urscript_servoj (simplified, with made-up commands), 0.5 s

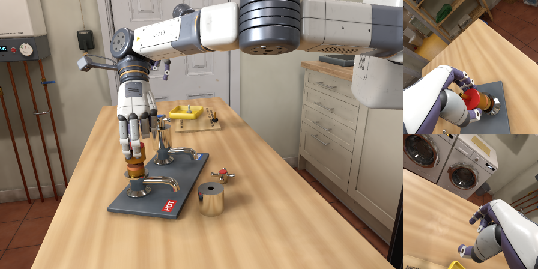R joints 88 16 -72 57 62 -68 29, 760 -75 182, 2 3 -100, 98 21 3, 30, tips 15 15 124, 15 78 125, 6 44 74, -10 40 66, -21 39 60. L joints 100 33 -111 59 80 -108 135, 634 390 117, 0 0 -100, 40 -92 0, 34, tips 14 -20 124, 24 -69 126, 6 -70 125, -10 -43 56, -22 -42 51. Torso joints 694. Base. Camera 340 941 368, 24 -91 -35, -97 -24 -4
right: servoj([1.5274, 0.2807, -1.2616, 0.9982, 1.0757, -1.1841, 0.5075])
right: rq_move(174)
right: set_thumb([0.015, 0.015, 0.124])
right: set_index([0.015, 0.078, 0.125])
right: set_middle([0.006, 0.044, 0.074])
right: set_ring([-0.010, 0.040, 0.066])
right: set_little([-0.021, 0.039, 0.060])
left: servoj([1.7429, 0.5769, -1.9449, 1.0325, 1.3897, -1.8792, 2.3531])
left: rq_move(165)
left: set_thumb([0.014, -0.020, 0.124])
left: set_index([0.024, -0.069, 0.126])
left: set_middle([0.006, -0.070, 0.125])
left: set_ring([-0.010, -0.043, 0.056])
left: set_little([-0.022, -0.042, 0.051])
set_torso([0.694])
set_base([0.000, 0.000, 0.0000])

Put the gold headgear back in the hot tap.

right: servoj([1.5274, 0.2819, -1.2616, 1.0004, 1.0756, -1.1846, 0.5085])
right: set_thumb([0.015, 0.016, 0.124])
right: set_index([0.016, 0.078, 0.125])
right: set_little([-0.021, 0.039, 0.059])
left: servoj([1.7305, 0.5793, -1.9446, 1.0295, 1.3835, -1.8674, 2.3528])
left: rq_move(205)
left: set_thumb([0.016, -0.041, 0.119])
left: set_index([0.023, -0.059, 0.123])
left: set_middle([0.006, -0.061, 0.122])
left: set_ring([-0.011, -0.043, 0.056])
set_base([0.000, 0.000, 0.0004])
